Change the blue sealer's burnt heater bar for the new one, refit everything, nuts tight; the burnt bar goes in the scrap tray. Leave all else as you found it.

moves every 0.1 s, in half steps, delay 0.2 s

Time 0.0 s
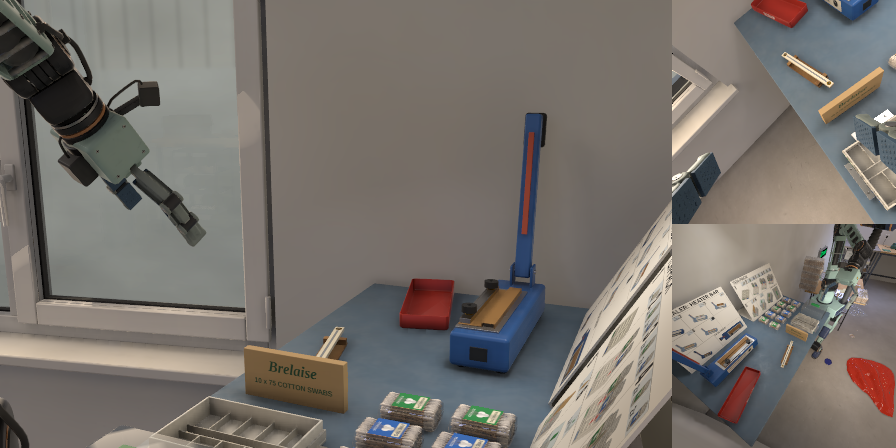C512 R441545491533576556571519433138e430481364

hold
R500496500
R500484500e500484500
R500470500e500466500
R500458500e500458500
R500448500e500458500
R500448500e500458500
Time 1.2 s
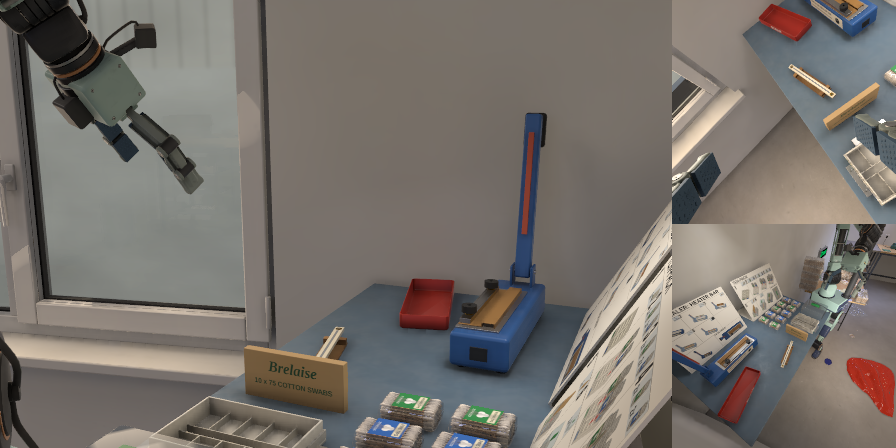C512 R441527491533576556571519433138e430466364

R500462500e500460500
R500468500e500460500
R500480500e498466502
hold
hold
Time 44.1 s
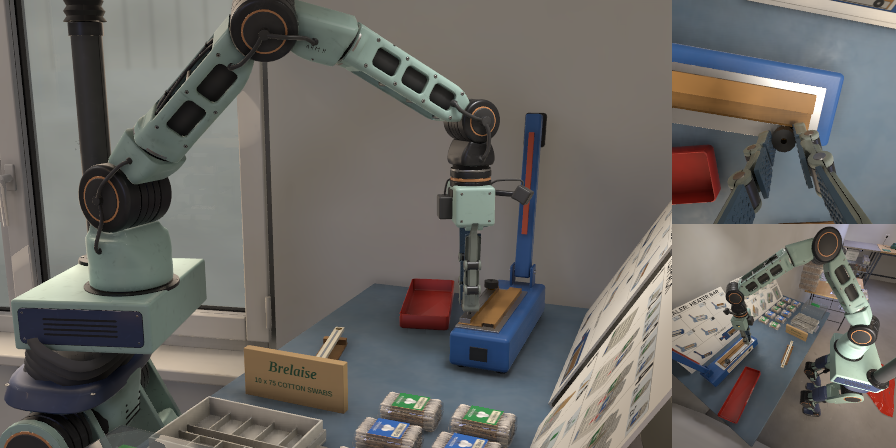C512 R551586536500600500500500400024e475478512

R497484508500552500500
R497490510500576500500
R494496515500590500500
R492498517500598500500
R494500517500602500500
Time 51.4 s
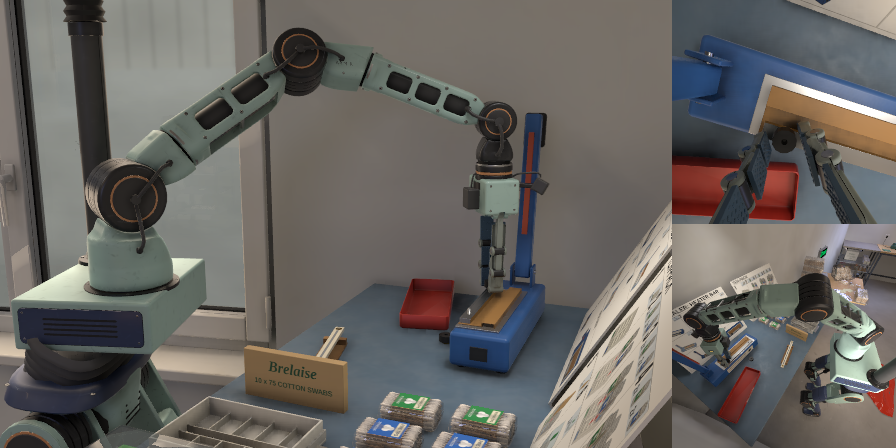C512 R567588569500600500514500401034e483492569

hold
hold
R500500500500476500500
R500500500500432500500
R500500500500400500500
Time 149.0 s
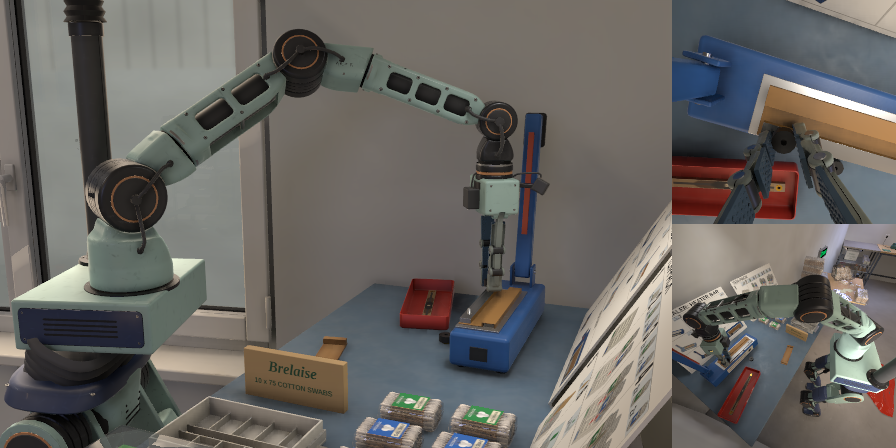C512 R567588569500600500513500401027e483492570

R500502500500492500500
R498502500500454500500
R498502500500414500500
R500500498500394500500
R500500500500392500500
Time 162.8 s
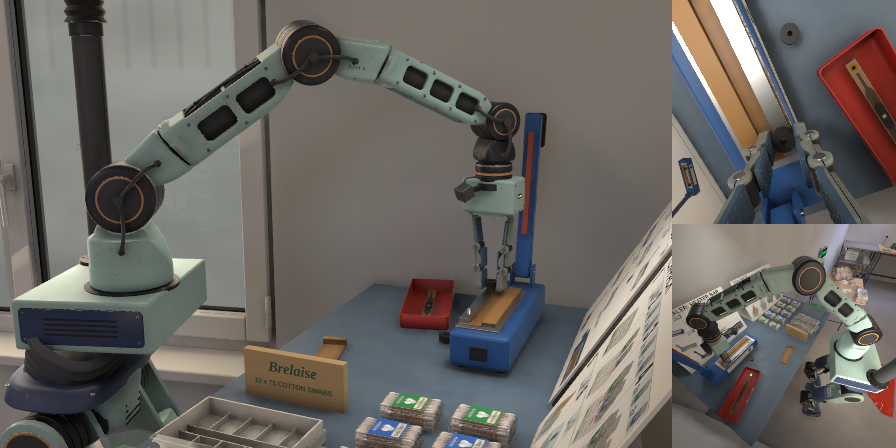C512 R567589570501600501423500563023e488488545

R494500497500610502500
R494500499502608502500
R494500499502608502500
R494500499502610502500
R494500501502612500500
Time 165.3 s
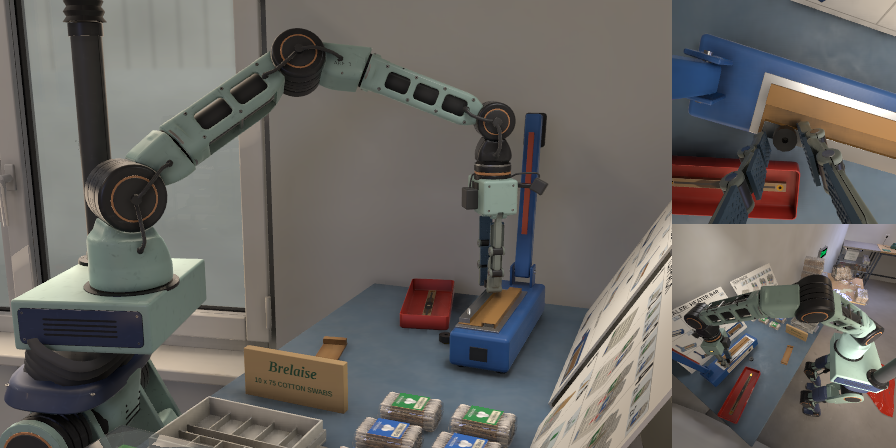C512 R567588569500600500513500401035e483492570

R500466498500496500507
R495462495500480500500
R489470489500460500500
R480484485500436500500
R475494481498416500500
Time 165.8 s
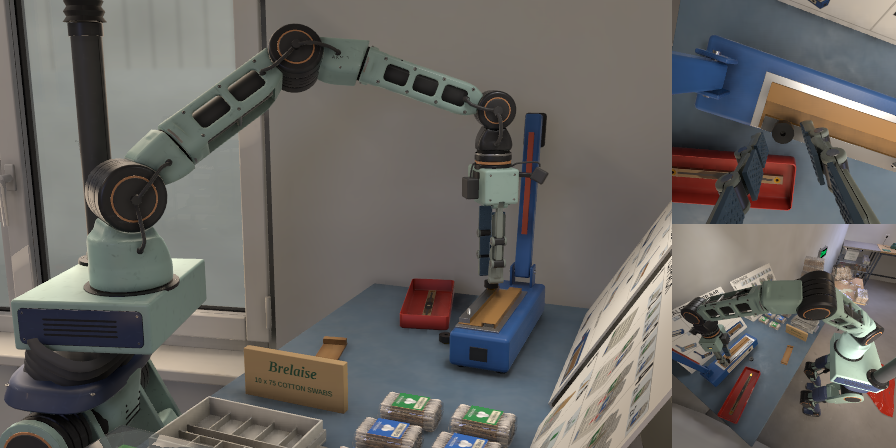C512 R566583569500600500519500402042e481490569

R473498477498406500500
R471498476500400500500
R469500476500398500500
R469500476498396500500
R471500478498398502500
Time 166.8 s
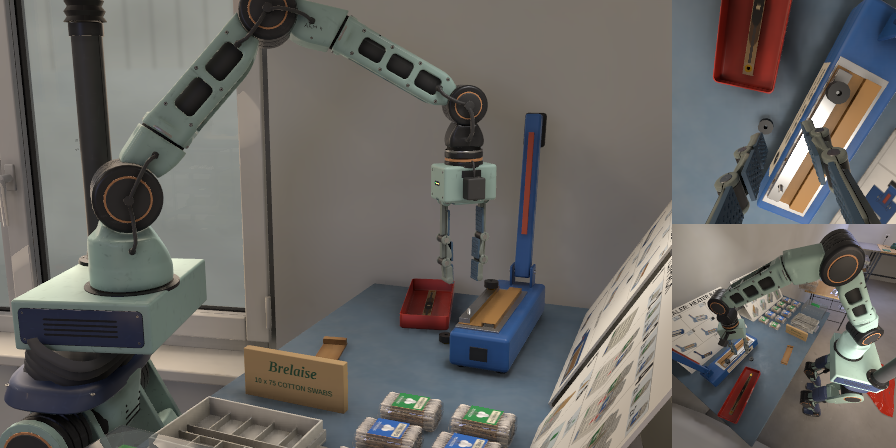C512 R551581557501600500593500538042e471473552

R480550485500430502500
R489564491500458502500
R496560497500480500500
R498544500
R498522500
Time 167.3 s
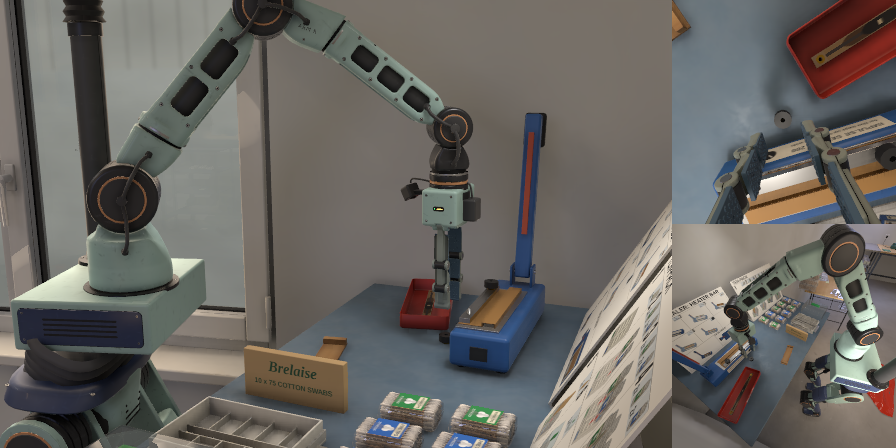C512 R545592552500600500545500589042e472472546

hold
hold
hold
R500514502500500500493
R500528502
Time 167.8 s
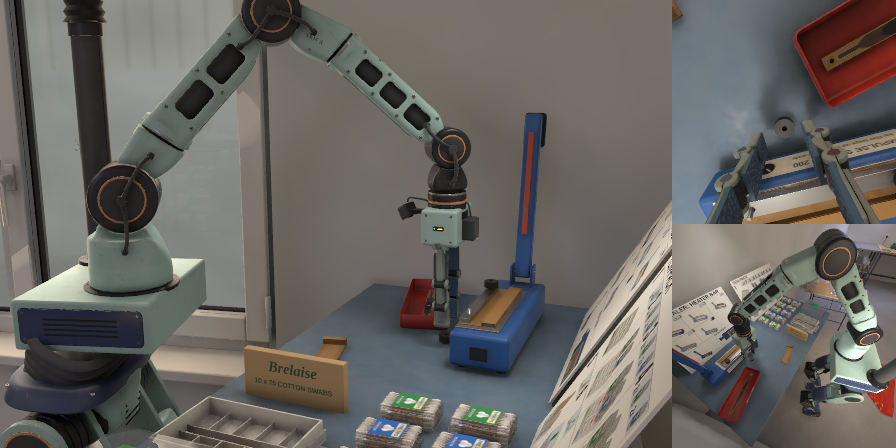C512 R545598552501600500543500591042e474474546

R500532502
R500526500
R500524500
R500520500
R500512500
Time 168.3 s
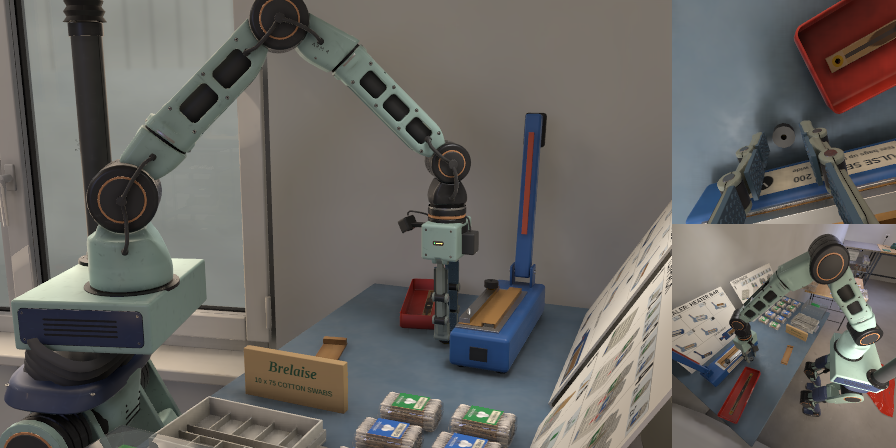C512 R545604552500600500543500591035e477477546

hold
R500500500
hold
R500500500500500500478
hold
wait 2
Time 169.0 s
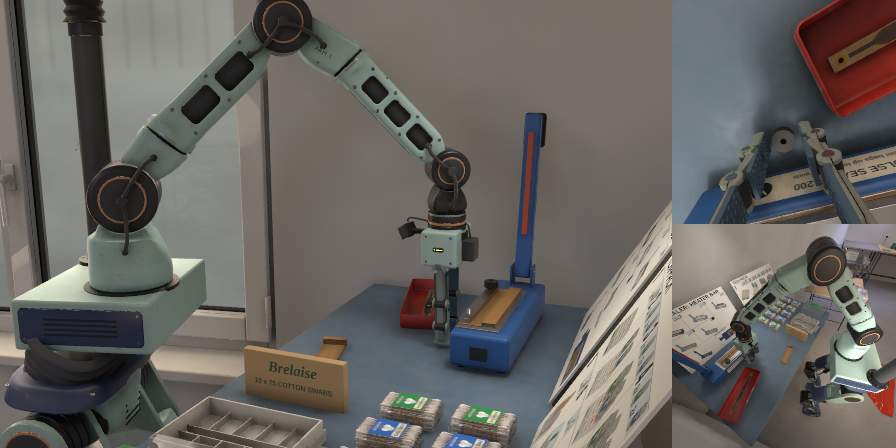C512 R545606552501600500543500591035e478478546

hold
hold
R500496500
R500480500
R500458500
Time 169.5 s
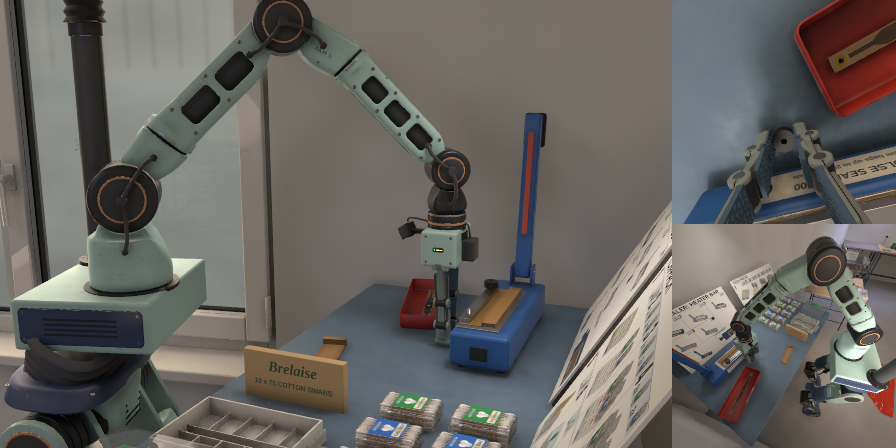C512 R545606552501600500543500591024e478478546

R500436500
R500424498498496502500
R501428496498476502500
R503440494500452500500
R504460487500426500500
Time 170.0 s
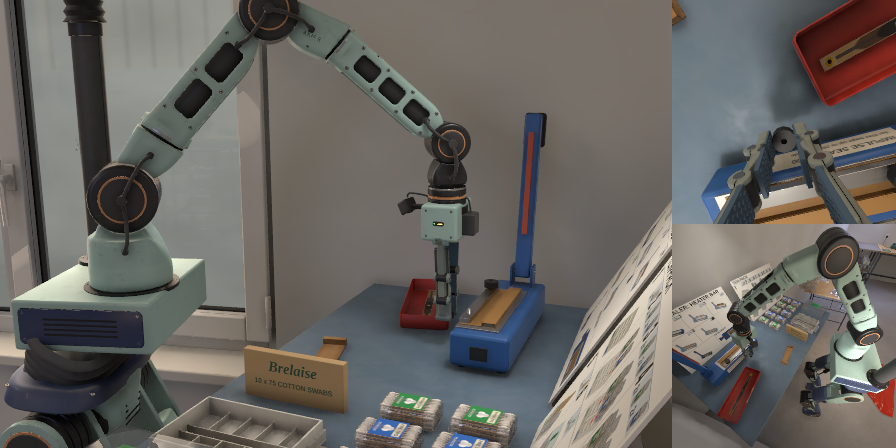C512 R545593552501600500541500591024e472472546

R506474485498406500500
R506486483498400500500
R506490483498398500500
R508492483500398500500
R508496485498400502500
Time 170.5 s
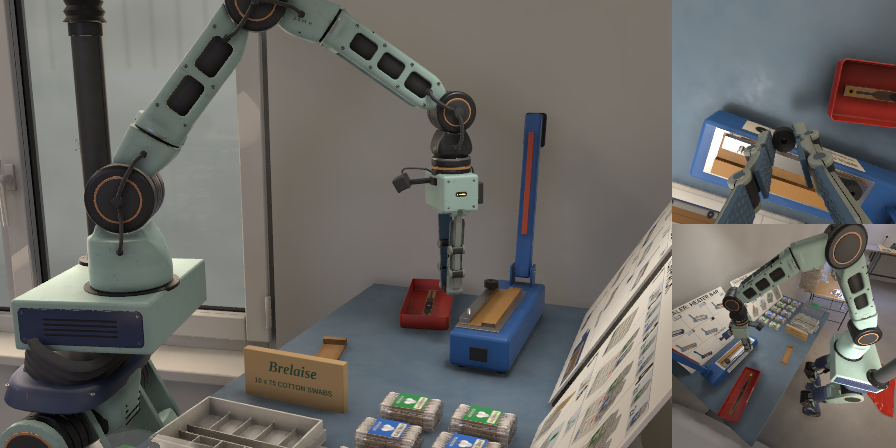C512 R546583549501600500471500596024e469469539

R506498485498400500500
R506500485498398500500
R506500483500398500500
R506502483500398500500
R506502483498398500500
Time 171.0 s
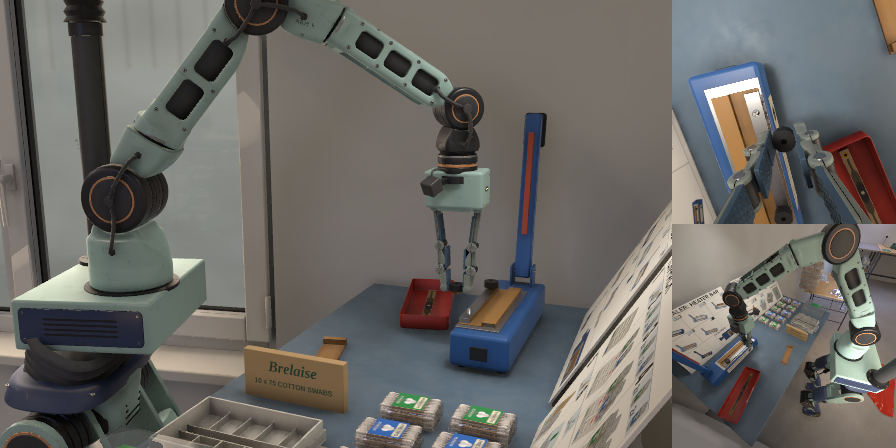C512 R548582544500600500405500530024e471471530

R506502485498398500500
R506502485498398500500
R506502483500398500500
R506502483500398500500
R506502483498400500500
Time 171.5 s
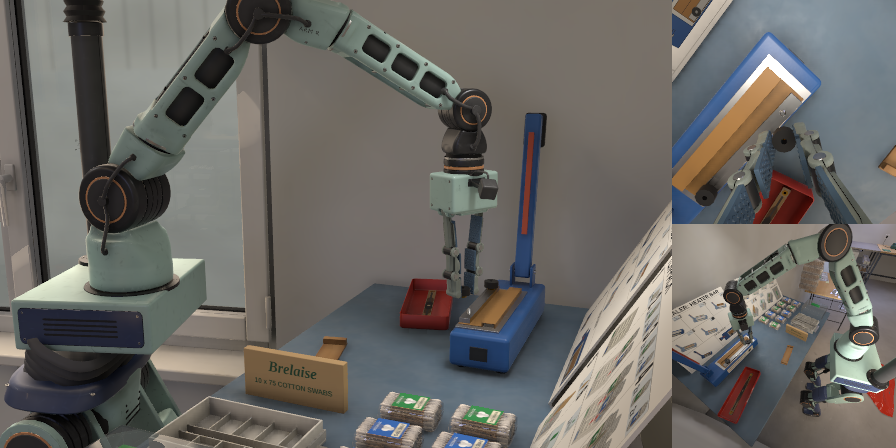C512 R549582540500600500421500438024e472473521

R506502485498410500500
R507502489500424500500
R503502492500446500500
R501502494500462500500
R500500498500480500500
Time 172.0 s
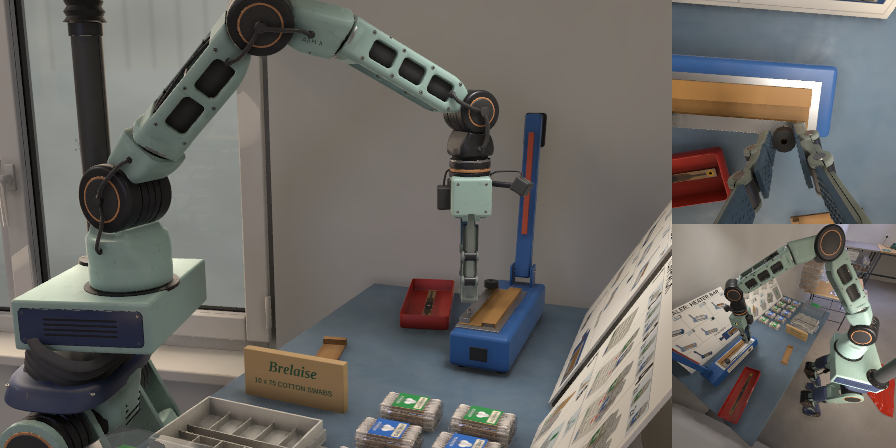C512 R551583536500600500497500400024e474477513

hold
R500500500
hold
hold
R500506502498496500500
R501514504498494500500
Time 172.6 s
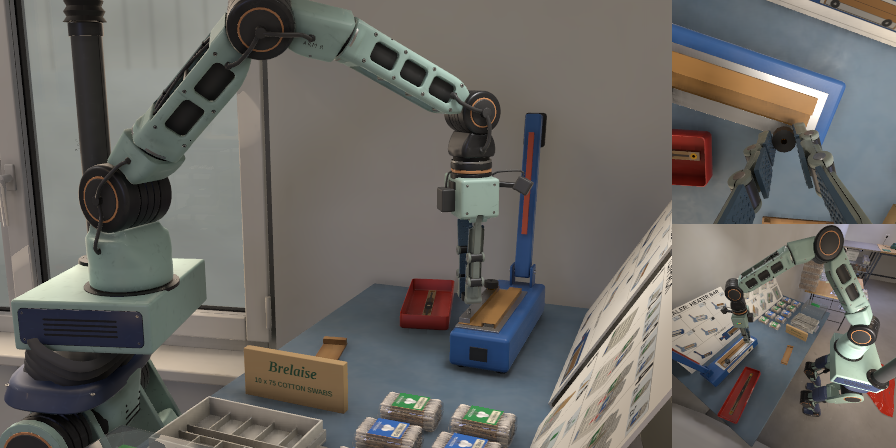C512 R551583535500600500515500401024e474477511

R500516502500496500500
R500514500
R500512500
R500512500
hold
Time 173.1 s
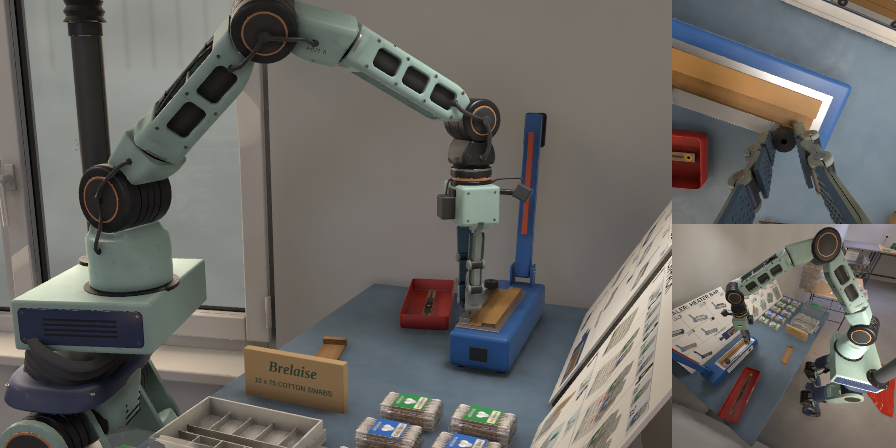C512 R551586536500600500518500402024e475479511

hold
R498506502500546500500
R498506502502592500500
R498506502502606500500
R498504502502608500500
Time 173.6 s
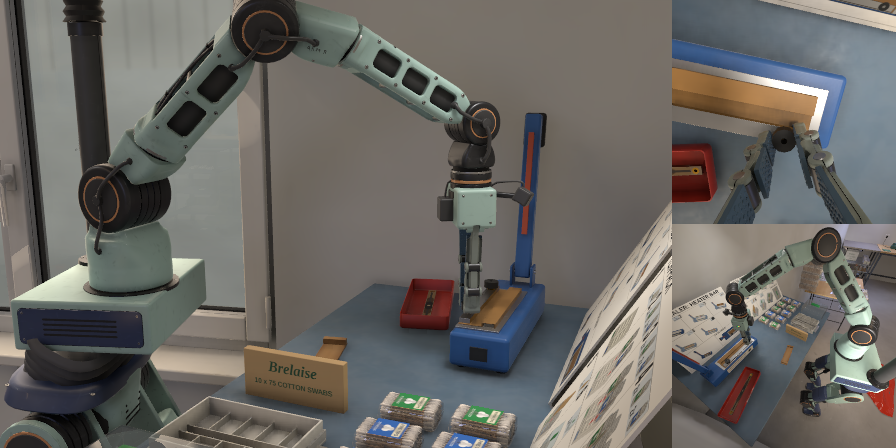C512 R551587536500600500494500400024e475479512

R498504502502610500500
R498504502502612500500
R498504502502612500500
R498504502502612500500
R498504502502612500500
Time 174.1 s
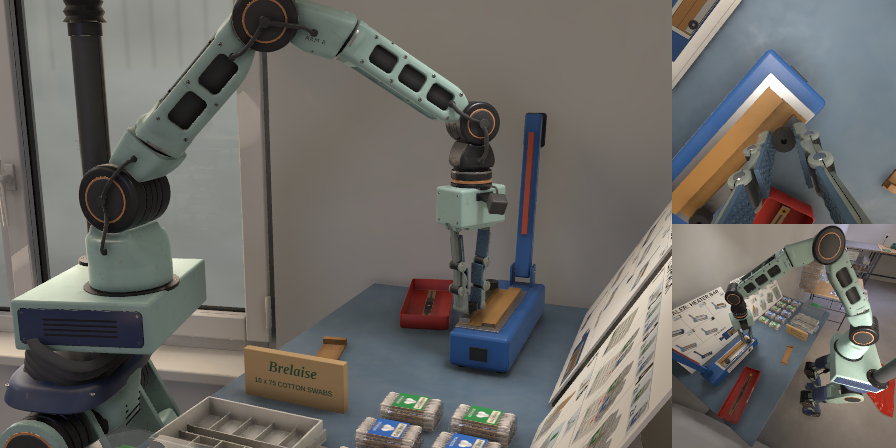C512 R551587535500600500412500453024e475476520

R498504502502610498500
R498504502502612498500
R498504502502610500500
R498504502502612500500
R499504504500610500500
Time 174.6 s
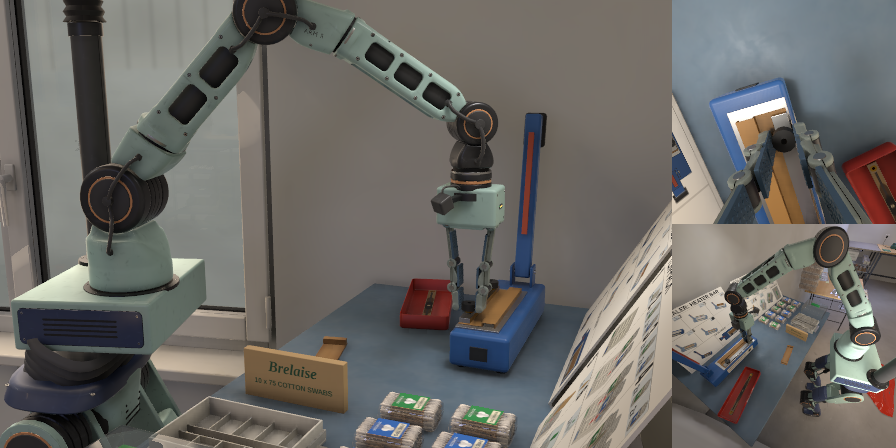C512 R551587535500600500416500554024e474474528

R499504504502612500500
R499504504502612500500
R499504504502612500500
R499504504502610500500
R499504504502610500500
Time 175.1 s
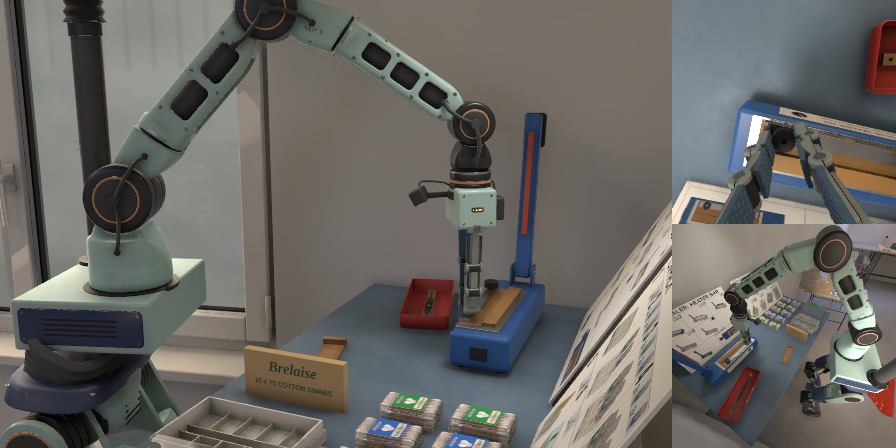C512 R551587535501600500504500600024e474473536

R499504504502610500500
R499504504504610499500
R499504504504612499500
R499504504502612500500
R499506504502610500500
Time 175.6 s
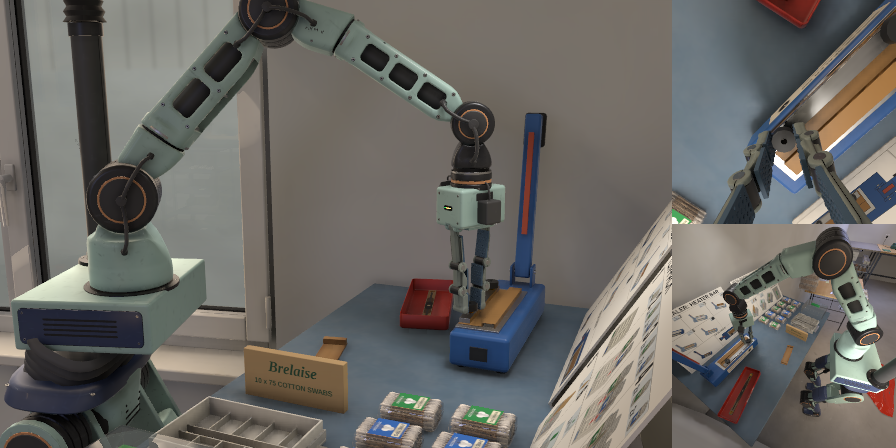C512 R551587535500600499588500547024e475474544

R499506504502612500500
R499506504502612500500
R497506504500608500500
R497506504500610500500
R497506504502610500500
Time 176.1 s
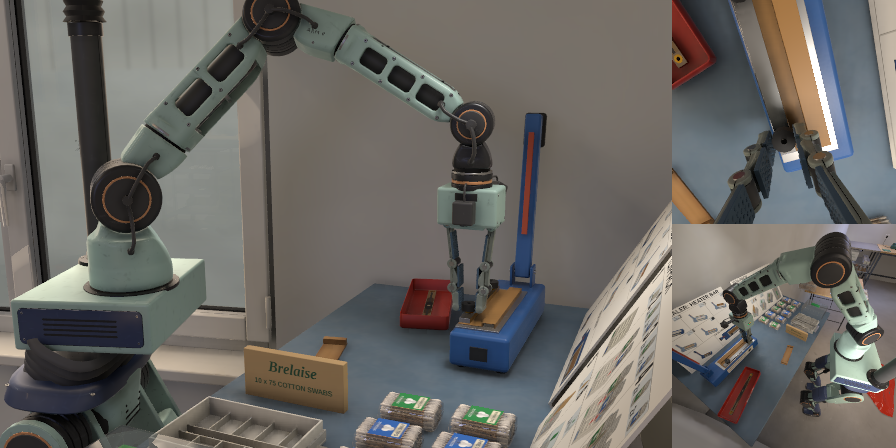C512 R551587535500600500585500447024e475476552

R497506504500606500500
R497506504500594502500
R497506504502576502500
R497506504500544500500
R497506504500514502500
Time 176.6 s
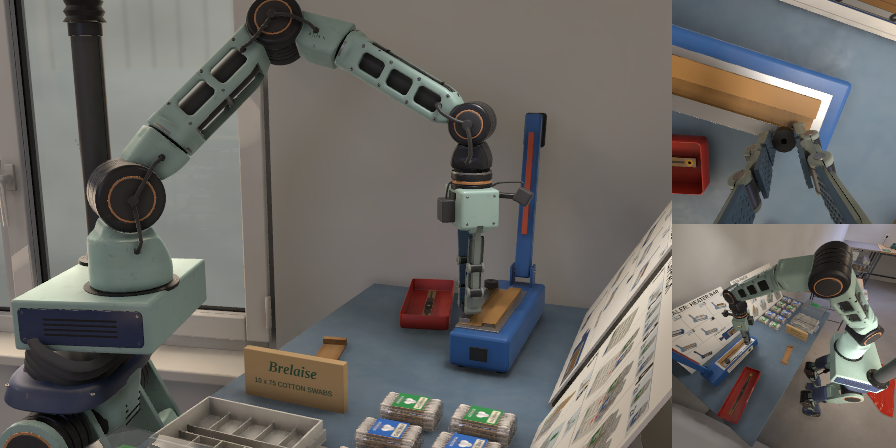C512 R552587535500600500506500400024e476479560

hold
hold
R497506504502500502510
R497506504502500502509
hold
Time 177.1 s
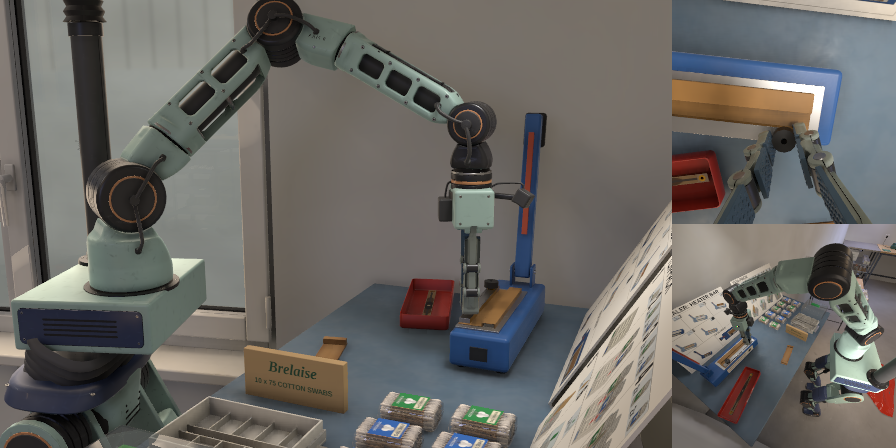C512 R552587535500600500494500400024e476480561

hold
R500500500500494500500
R500500500498454500500
R500500500498412500500
R502498500500396500500
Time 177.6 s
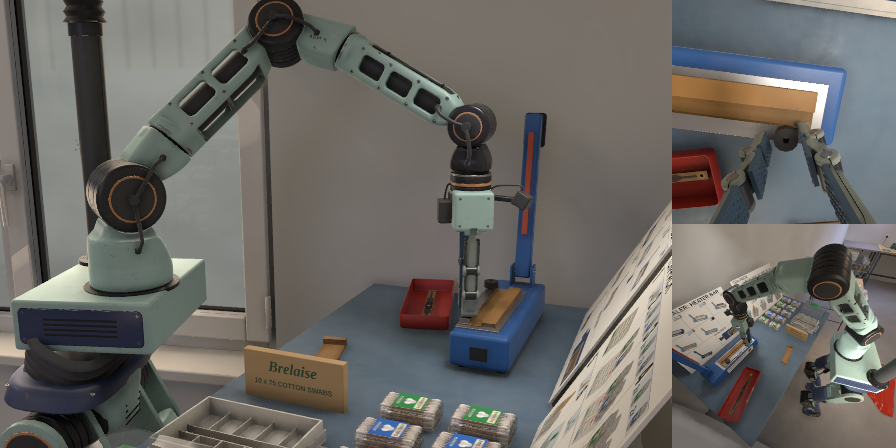C512 R551588536499600500500500400033e476480561

R502498500500390500500
R500500500500392500500
R500500500500392500500
R500500500500392500500
R500500500500390500500
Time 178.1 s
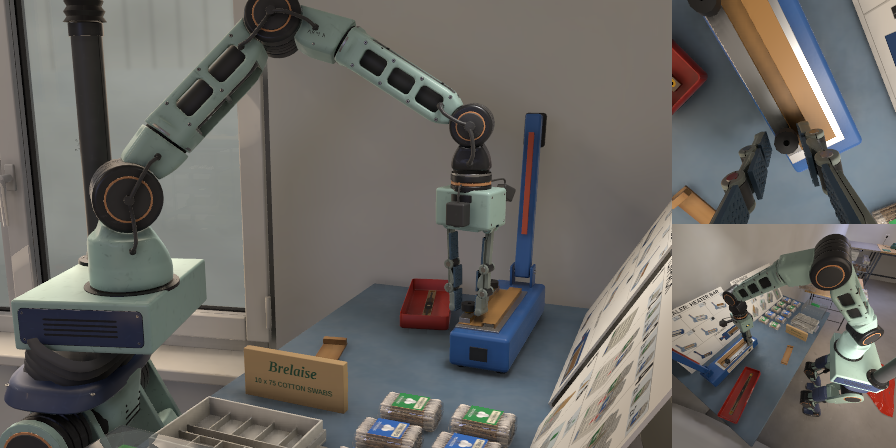C512 R551588536500600499584500446033e475477554

R500498500500390500500
R500498498500390500500
R500500500500392500500
R500500500500392500500
R500500500500390500500
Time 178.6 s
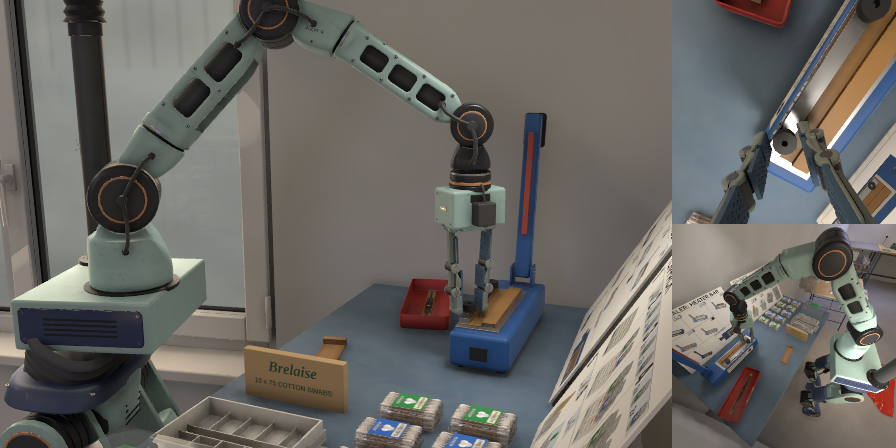C512 R551587536500600500589500546033e475474545

R500500500498392500500
R500500500498390500500
R500500500500392500500
R500500498500392500500
R500502500498390500500
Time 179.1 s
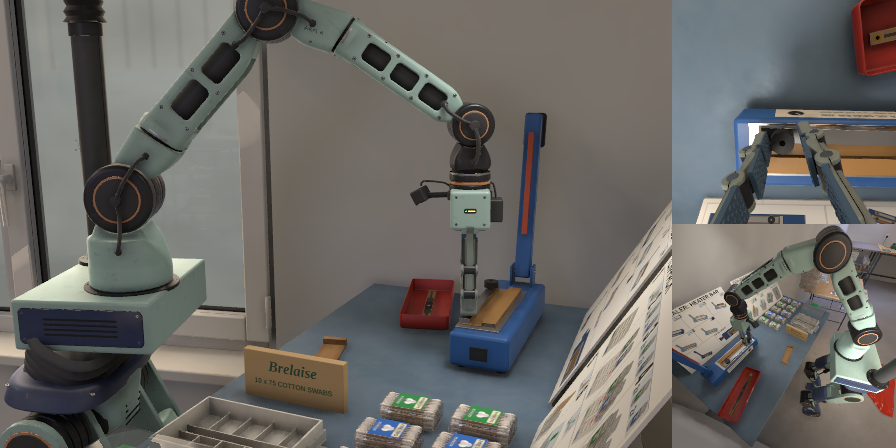C512 R551587536501600500505500600033e474473537

R500502500498392502500
R500500500498394502500
R502500500500390500500
R500500500500390500500
R500500500500390500500
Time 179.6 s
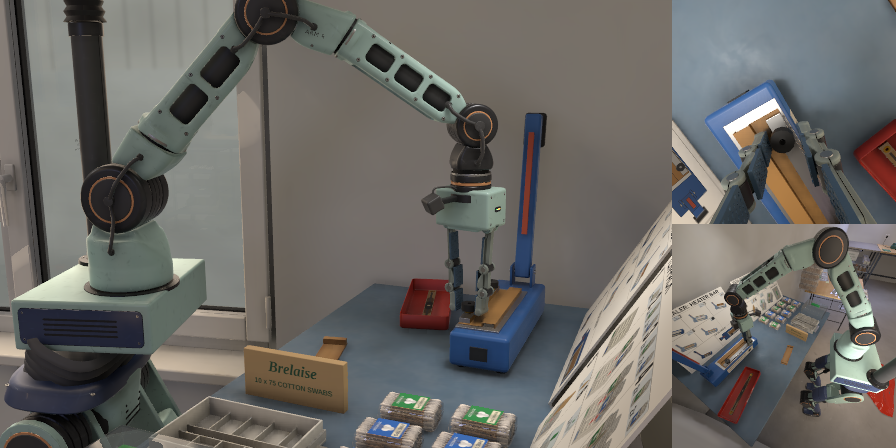C512 R551588536500600500417500555033e475474529

R500500500498392500500
R500500500498390500500
R500500500500390500500
R500500498500392500500
R500500498498392500500
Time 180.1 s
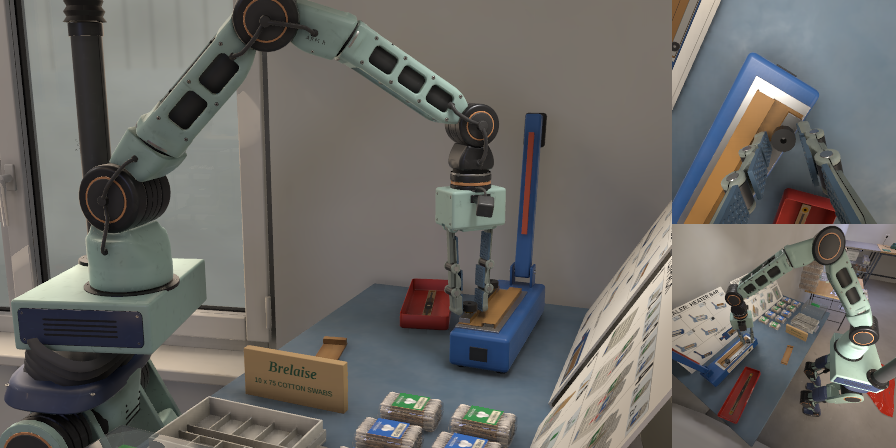C512 R551588536500600500411500455033e475476521

R500502500498392502500
R500500500500396502500
R500500500500410500500
R500500500500430500480
R500500500500458500500
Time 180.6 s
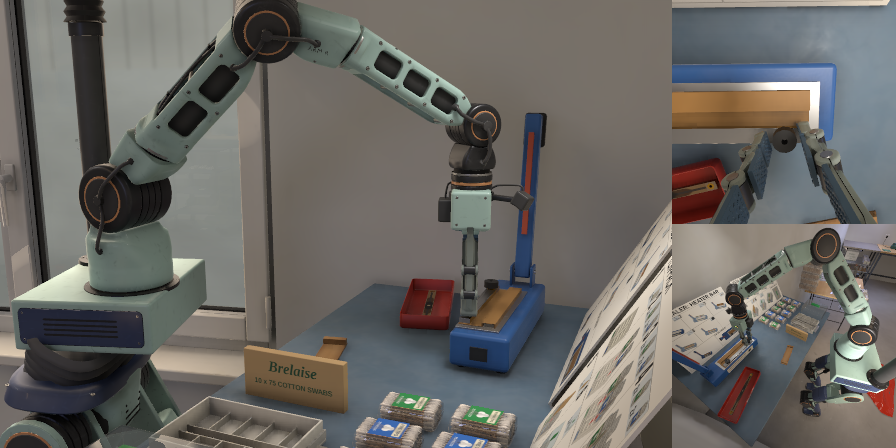C512 R551587536499600500491500400033e476479512

R500500500500482500500
hold
hold
R500500502500500500500
hold
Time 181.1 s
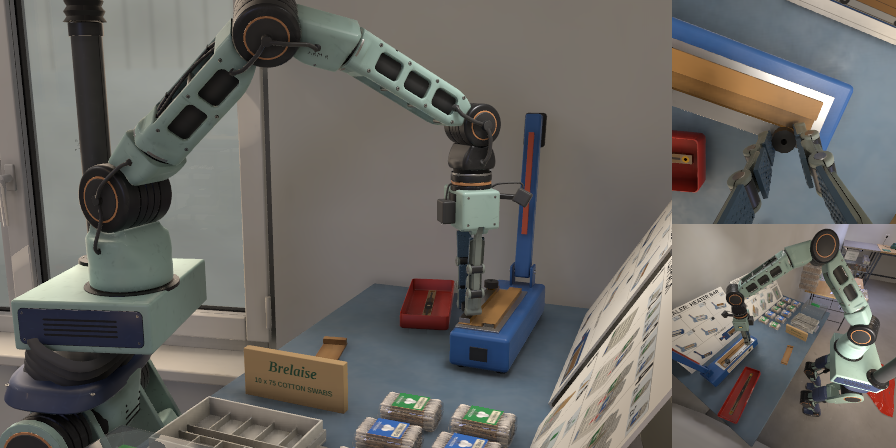C512 R551587536500600500518500402024e476480510

hold
R500500502500546500500
R500500502502592500500
R500500502502610500500
R500500502502610500500
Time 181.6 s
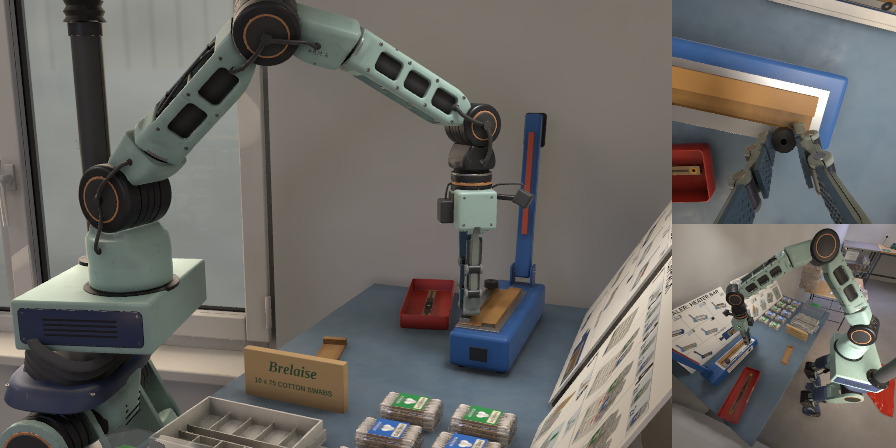C512 R551587536500600500494500400024e476479511

R500500502502610498500
R500500502502608498500
R500500500502608500500
R500500500502608500500
R500498500500610500500
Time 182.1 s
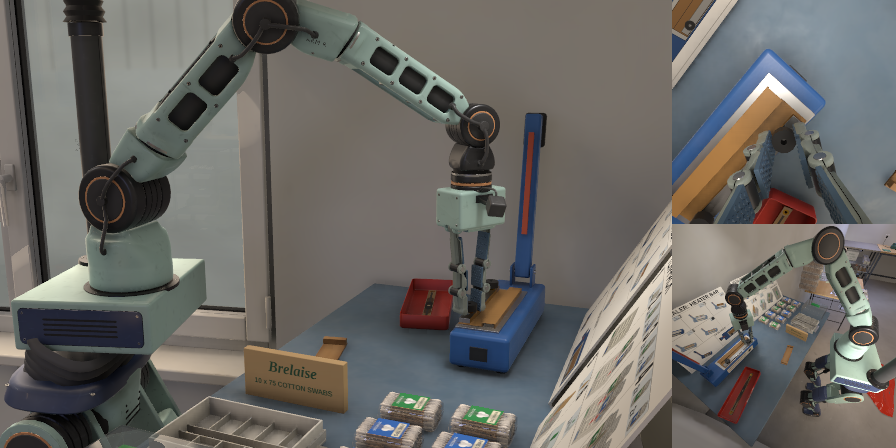C512 R551588536500600500411500455024e475476519

R500498500500608500500
R500498500500610500500
R500498500500610500500
R500498500502608498500
R498498500502608498500
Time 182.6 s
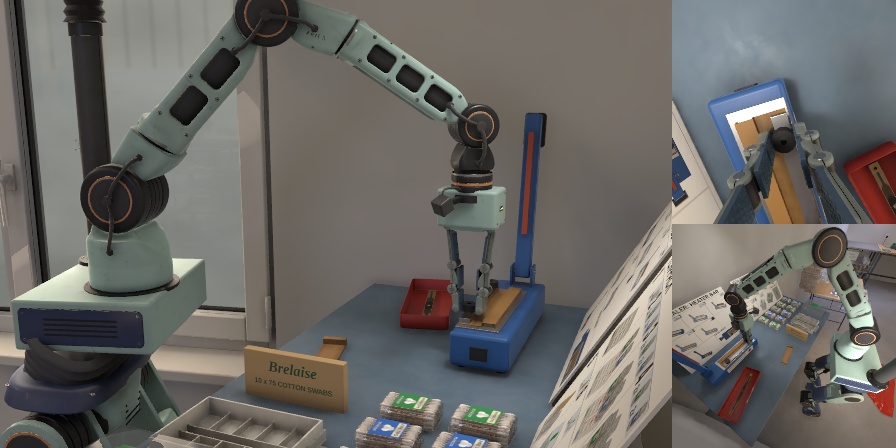C512 R551588535500600500416500555024e475474527

R500498500500608500500
R500498500500610500500
R498498500502610500500
R498498500502610500500
R498498502502610500500
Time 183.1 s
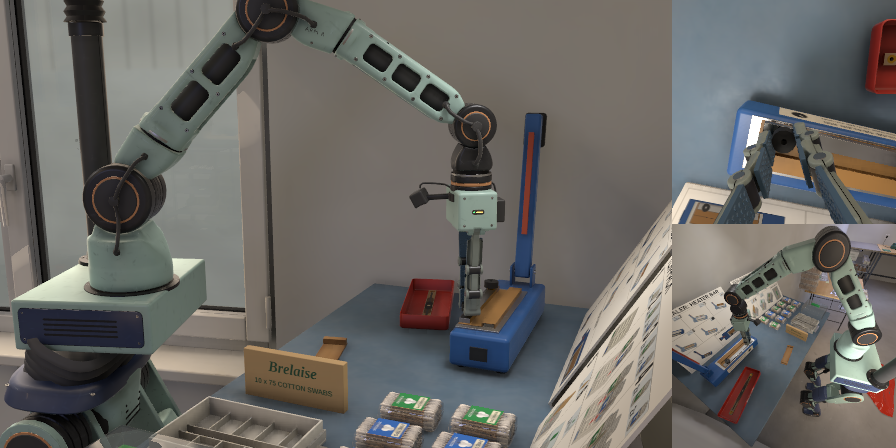C512 R551588535500600500504500600024e474474535

R498498502502608500500e501502536
R498498502502608500500
R498498502502608500500
R498498502502610500500
R498498502502610500500
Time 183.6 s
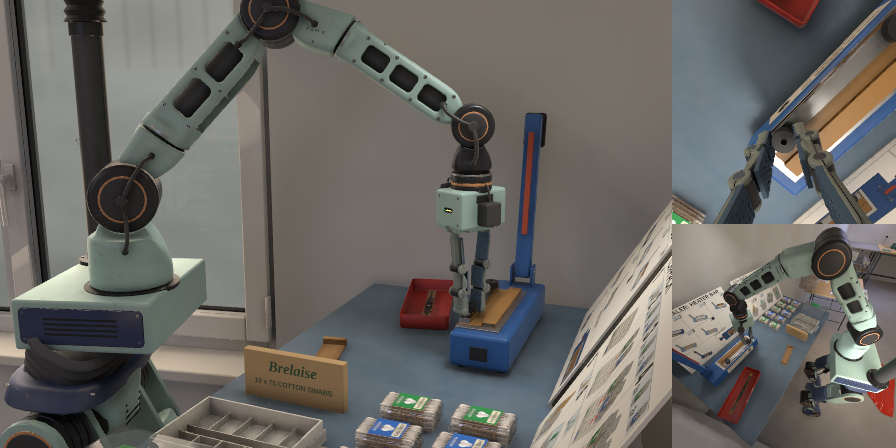C512 R551588535500600500588500547024e475474544

R498498502500608500500
R498498502500610500500
R498498502500610500500
R498498502502608500500
R498498502502608500500
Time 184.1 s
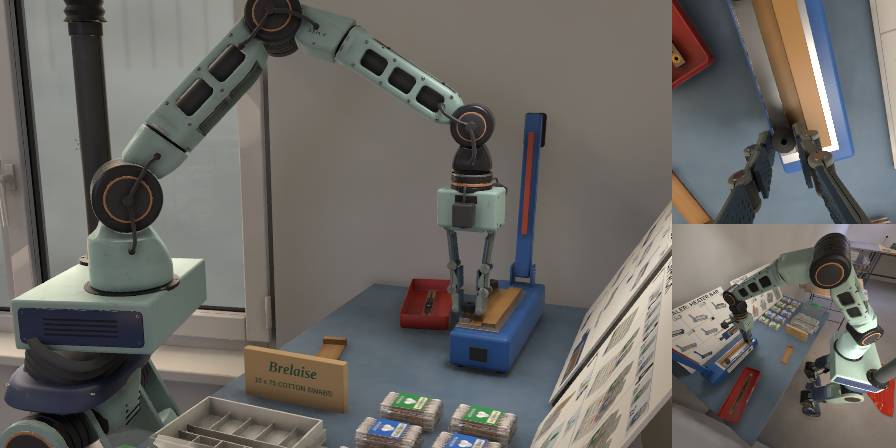C512 R551588535500600500585500447024e475476552

R500498502500606500500
R500498502500594500500
R500498502500576500500
R500498502500544500500
hold
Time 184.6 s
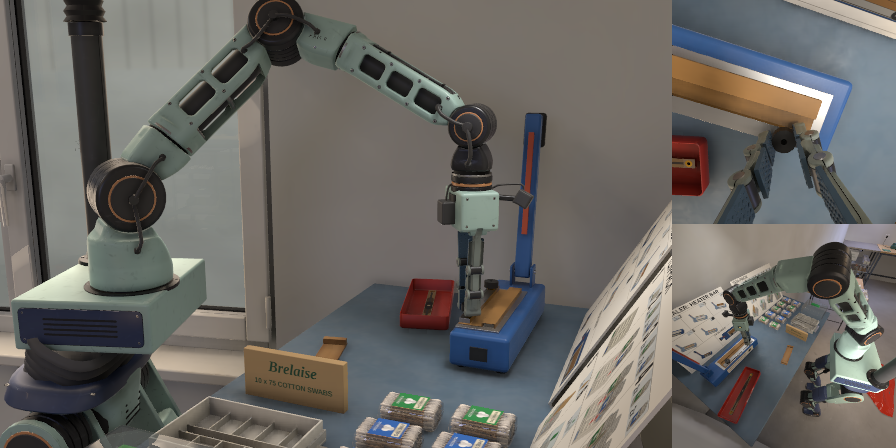C512 R551588535500600500506500400024e476479560

hold
R500496500500500500510
R500496500500500500509
hold
R498500500
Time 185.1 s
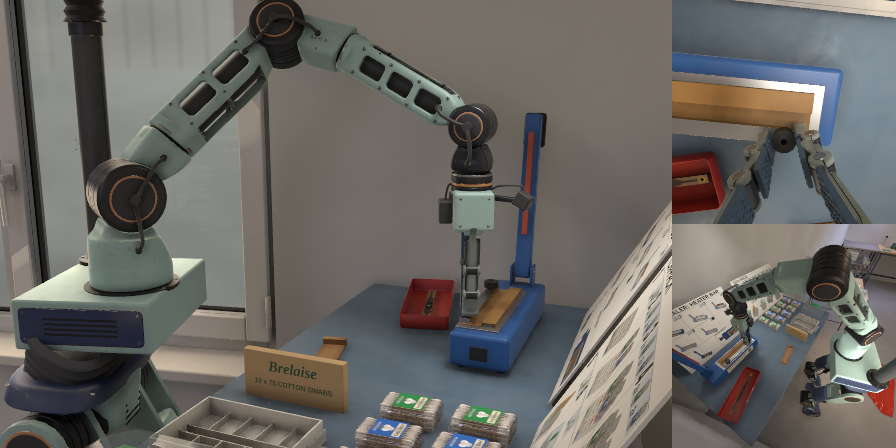C512 R552588535500600500492500400027e476480562

R498502500500490500500
R500502500500452500500
R500500498500414500500
R500500498500394500500
R500500500500390500500
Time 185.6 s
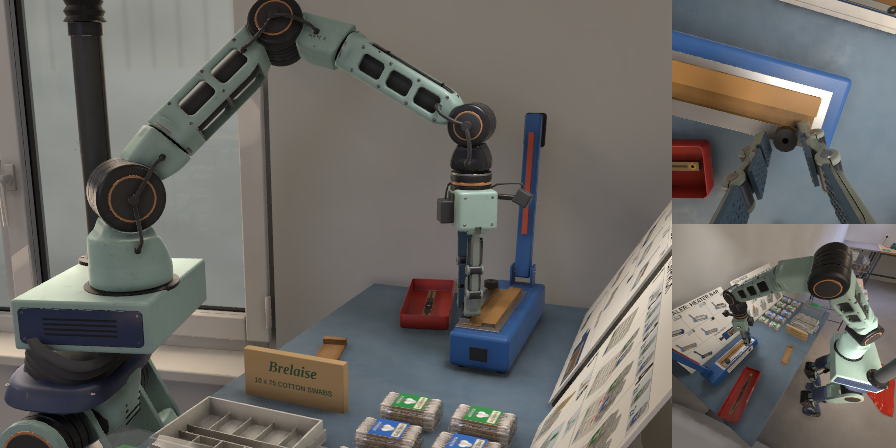C512 R551587535500600500518500402033e476479560

R500500500498392500500
R502498500498392500500
R500500500500392500500
R500500500500392500500
R500500500500390500500
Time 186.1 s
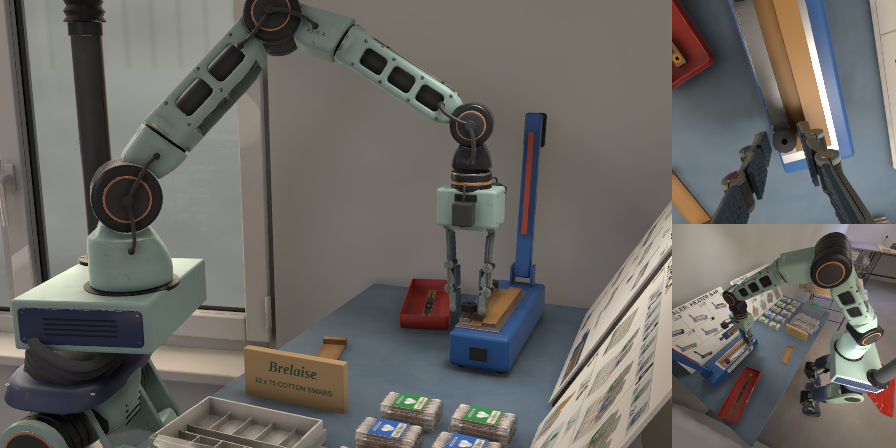C512 R551587535500600499594500465033e475476552

R500500500500392500500
R500500500500394500500
R500500500498392500500
R500500500498390500500
R500500500500390500500
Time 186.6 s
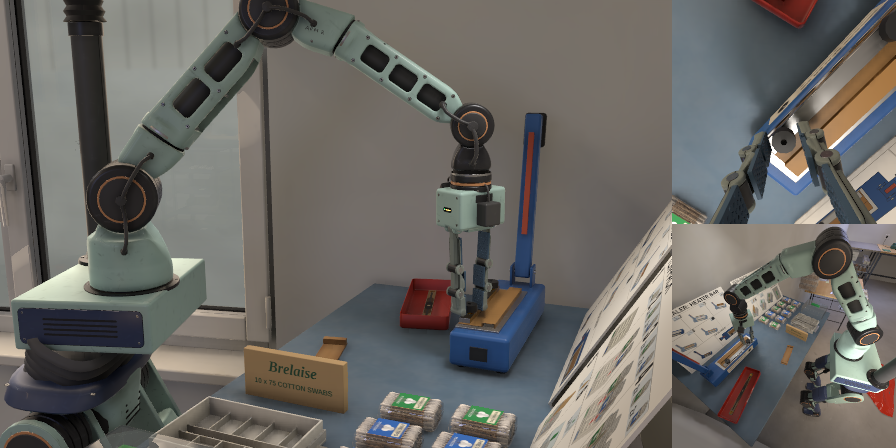C512 R551587535500600500578500563033e475474543

R500500500500390502500
R500500500498392500500
R500500500498390500500
R500500500500390500500
R500502500500390502500
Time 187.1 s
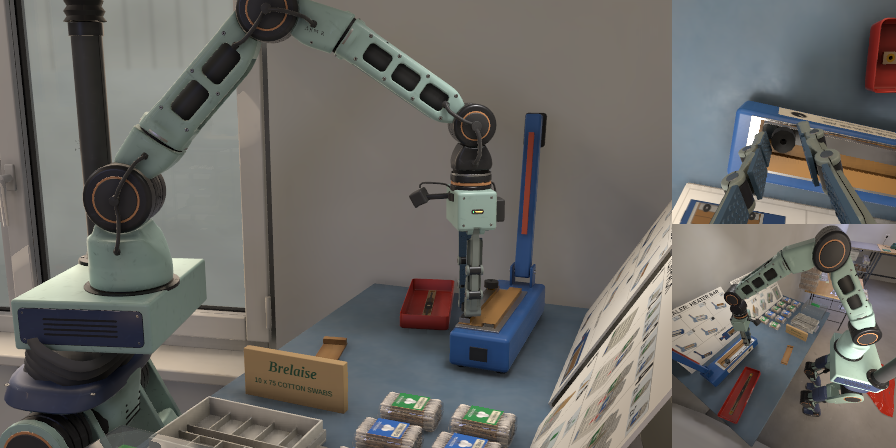C512 R551588536501600500485500599033e474473536

R500502500498392500500
R500500500500392500500
R500498500500390500500
R500500498498392500500
R498500500498390500500
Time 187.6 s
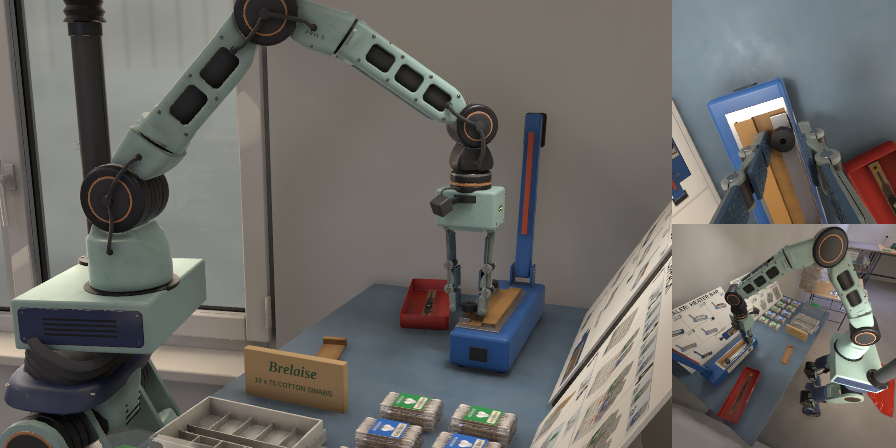C512 R551588536500600500407500537033e475474527

R500502500500392502500
R500502500500392502500
R500500500500392500500
R500500500498392500500
R500502500498390500500
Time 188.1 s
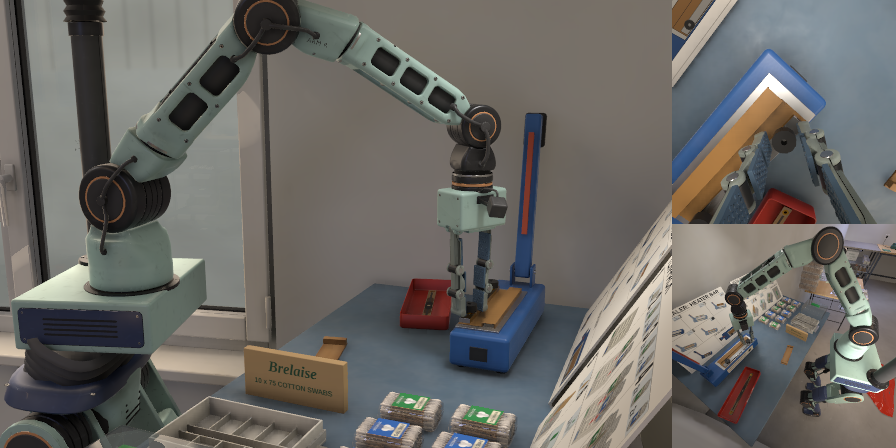C512 R551588536499600500422500438033e475476519

R500500500500396500500
R500500500500412500500
R500500500500430500480
R500500500500458500500
R500500500500482500500
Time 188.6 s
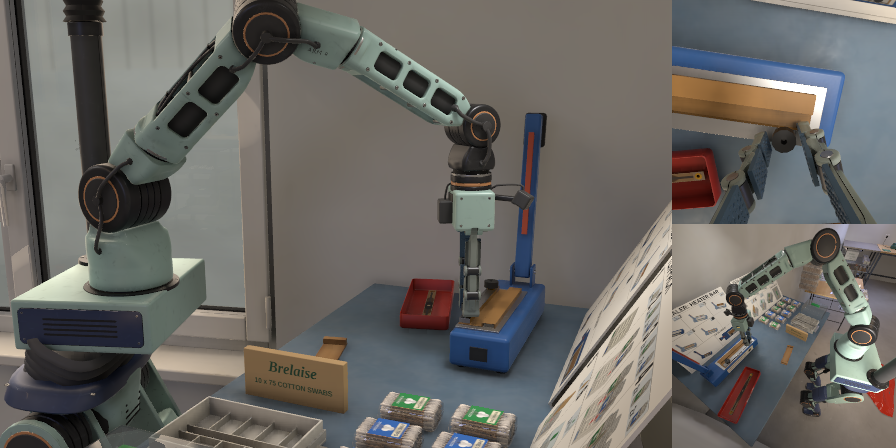C512 R551588536500600500504500400033e476479511

hold
hold
hold
hold
R500500500502546500500
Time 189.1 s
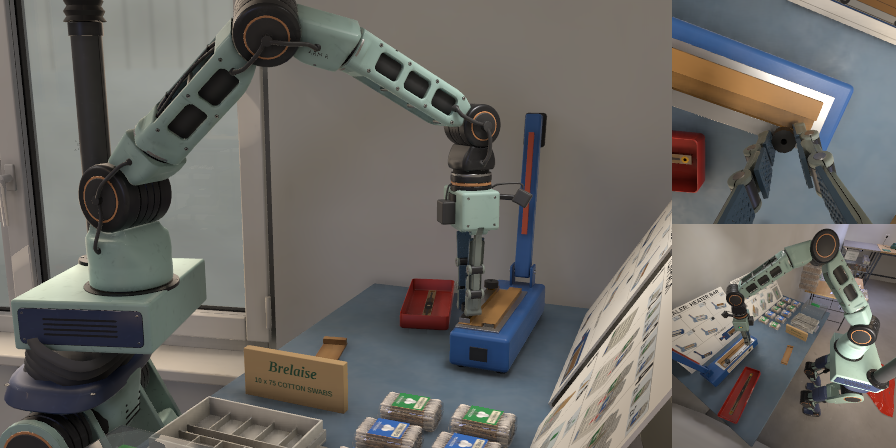C512 R551588536500600500518500402024e476480510

R500500500502592500500
R500500500502608500500
R500500500502610500500
R500500500502610500500
R500500500500608500500
